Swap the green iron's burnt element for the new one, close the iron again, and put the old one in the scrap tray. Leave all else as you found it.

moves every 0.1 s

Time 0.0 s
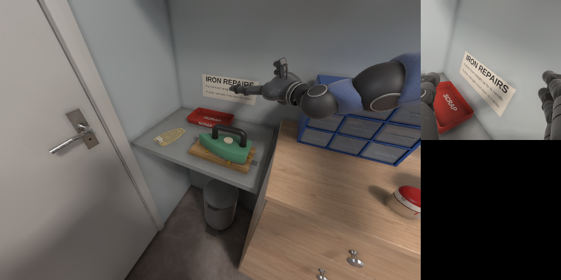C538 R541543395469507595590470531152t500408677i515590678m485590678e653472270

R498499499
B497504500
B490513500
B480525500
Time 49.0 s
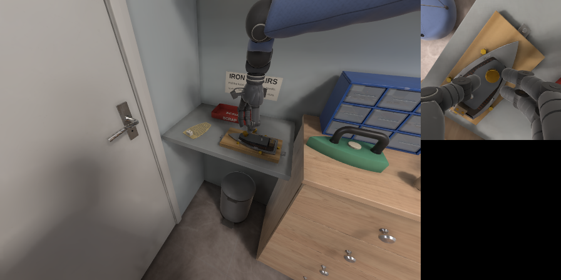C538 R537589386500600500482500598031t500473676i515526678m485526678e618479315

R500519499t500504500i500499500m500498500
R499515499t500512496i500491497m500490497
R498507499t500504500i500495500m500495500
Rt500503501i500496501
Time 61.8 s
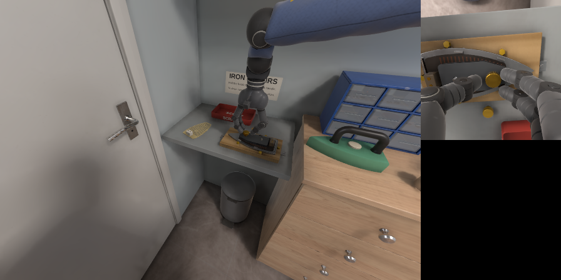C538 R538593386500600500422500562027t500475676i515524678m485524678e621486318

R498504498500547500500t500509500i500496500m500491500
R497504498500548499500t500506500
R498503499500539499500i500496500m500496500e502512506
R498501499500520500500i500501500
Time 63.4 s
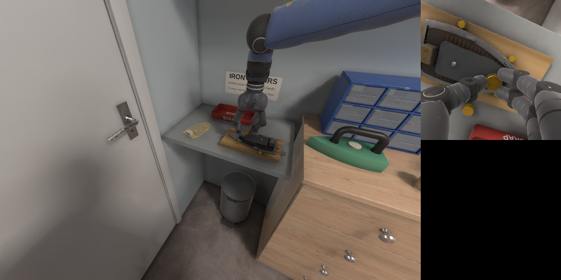C538 R538595386500600500401500513012t500483676i515519677m485516677e616478315

R498499500500456500500
R498499500500454500500
R498499500500452500500
R498499500500451500500
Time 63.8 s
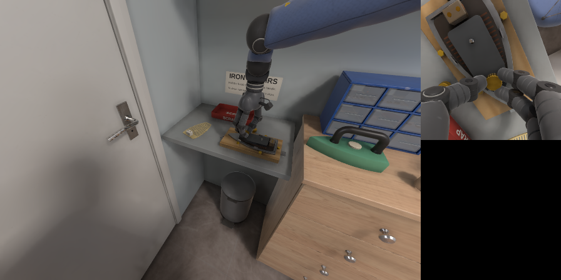C538 R538595387500600500421500439012t500483676i515519677m485516677e614475313

R498499499500451500500e489488496
R498499499500451500500
R498499499500451500500e487487495
R498499499500451500500
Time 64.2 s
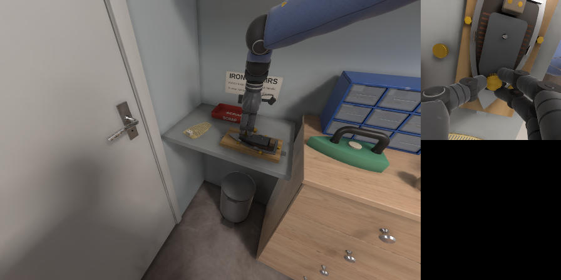C538 R537595387500600500474500403012t500483676i515519677m485516677e609469311

R499499498500451500500
R499499498500450500500e487487494
R499499498500449500500
R499499498501449500500e484486494
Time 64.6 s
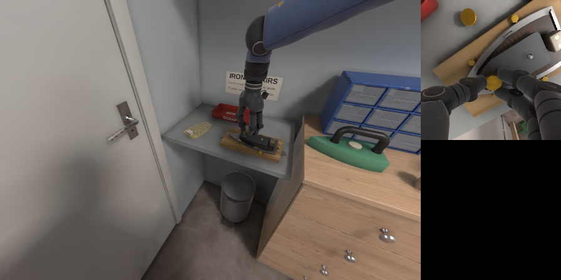C538 R536595387500600500547500412012t500483676i515519677m485516677e603462308

R499499498500449500500
R500499498500449500500
R500499498500449500500e483487493
R500499498500449500500
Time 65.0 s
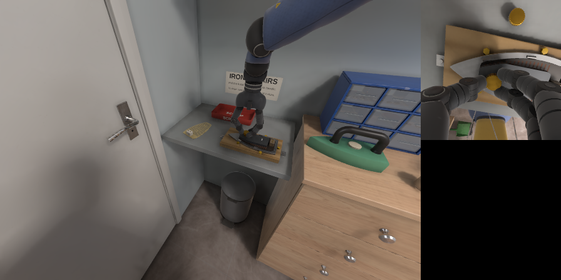C538 R536595386500600500595500470012t500483676i515519677m485516677e595456305

R500499498500448500500
R501499499500448500500e481488493
R501499499500449500500
R501499499500450500500t500516493i500488496m500489496e480489493
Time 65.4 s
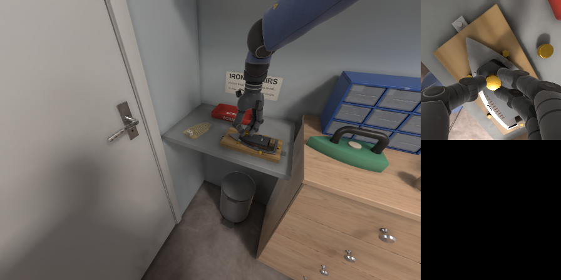C538 R536595386500600499584500554012t500483676i515519677m485516677e587450301

R501499499500464500500t500507497i500495498m500495498
R500499500500483500500t500499500i500501500m500501500e501501501
R499495500500511500500t500498500i500502500m500502500
R499491501501537500500t500497500i500503500m500503500
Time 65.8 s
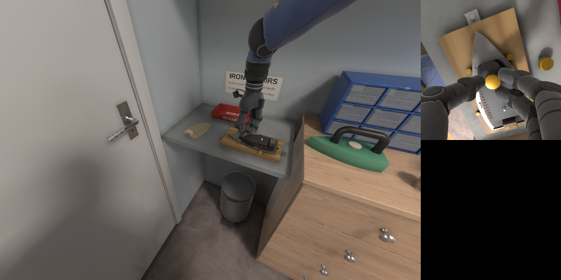C538 R537594386500600500580500560017t500479676i515520677m485518678e586449300

R498492501501549500500t500497500i500504500m500504500
R498496501500552500500i500502500e519513510
R498499501500552500500t500497500m500504500
R498499501500552499500
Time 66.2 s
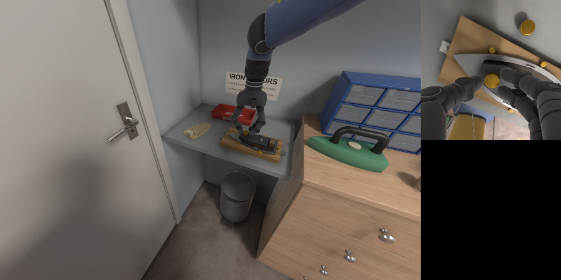C538 R536593386500600500599500487023t500476676i515523677m485522678e595454303

R499499501500552499500t500498500i500501500
R499499501500552500500m500502500e516516510
R499499500500551500500
R500498500500550499500
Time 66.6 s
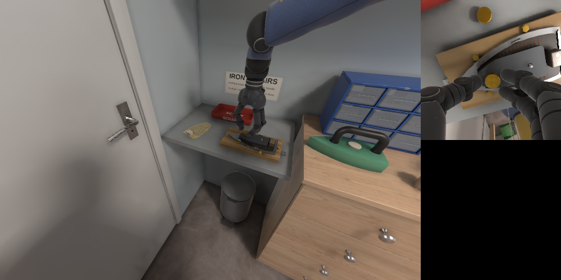C538 R537593387500600500561500421026t500475676i515524678m485524678e602460306

R500499500500550499500
R500499500500549500500e513516508
R500499499500549500500
R500499499500550499500
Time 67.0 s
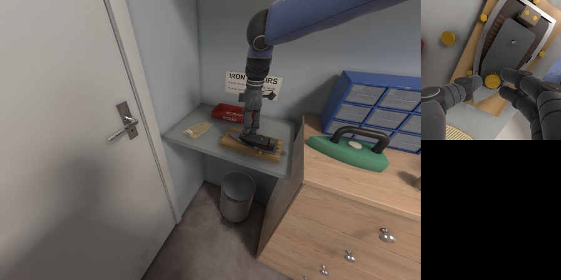C538 R537592387500600500490500400026t500475676i515524678m485524678e608467310

R500499499500549499500e511515509
R500499499500549500500
R500499499500550500500e511515507
R500500499500550500500
